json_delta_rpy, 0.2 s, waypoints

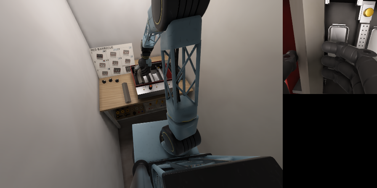R 667 89 130, 0 7 -100, 12 -99 -7, 49, tips 0 -79 174, 30 -6 163, 0 -7 164, -30 -7 163. Base. Camera 9 194 795, 53 -7 -84, -13 -99 0

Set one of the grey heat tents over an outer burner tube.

{"arm": {"position": {"x": -0.9, "y": 0.3, "z": -5.2}, "grip": 0.23, "thumb": {"thumb_x": 0.0, "thumb_y": 25.6, "thumb_z": 3.4}, "index": {"index_x": 0.0, "index_y": -9.0, "index_z": -6.9}, "middle": {"middle_x": 0.0, "middle_y": -10.0, "middle_z": -6.9}, "ring": {"ring_x": 0.0, "ring_y": -9.4, "ring_z": -7.1}}, "base": {"forward": 0.2, "left": 0.0, "turn_left": 0.0}}
